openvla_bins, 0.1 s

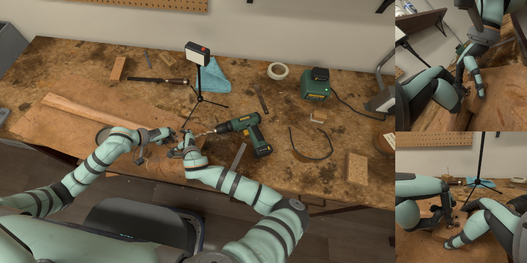R -78 35 799, -61 6 79, 42 -82 38, 67, tips 12 -2 105, 18 77 106, 3 77 106. L -98 35 781, 37 33 87, -78 62 9, 0, tips 18 -37 67, 14 -41 105, 5 -36 62. Base. Camera 750, -4 -45 -89

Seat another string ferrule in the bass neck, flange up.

128 128 128 128 128 128 164 128 128 128 128 128 128 128 128 128 128 128 128 128 128 128 0 128 128 128 128 128 128 128 128 128 128 128 128
